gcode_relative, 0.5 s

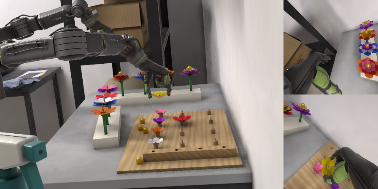R 571 -422 107, 1 -1 -100, 85 -52 2, 35, tips 15 11 125, 15 80 126, 7 43 71, -10 40 63, -22 40 57. L 645 36 236, 0 0 -100, -100 0 0, 96, tips 15 12 123, 21 -106 124, 4 -106 125, -13 -107 122, -28 -104 102. Base. Camera -356 -1619 482, 56 79 -24, 80 -59 -10

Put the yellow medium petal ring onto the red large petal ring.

T1 G91 G1 X-91.8 Y58.3 Z45.7 A-0.2 B0.2 C18.3 S31.2
